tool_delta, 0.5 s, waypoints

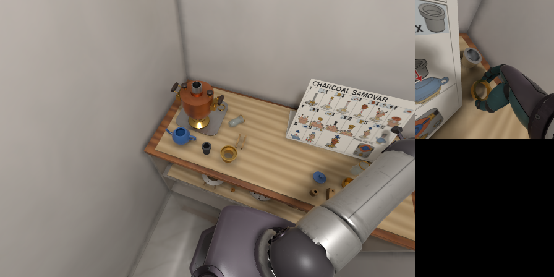R 843 809 343, 0 100 0, 100 0 6, 52, tips 15 13 125, 24 80 126, 6 80 126, -10 42 57, -22 42 51. Base. Camera 858, 0 86 51, 100 0 0

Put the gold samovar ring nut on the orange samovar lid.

R497474459500500488485t501523496i499489499m500488497r500501499l500500500 B500500500
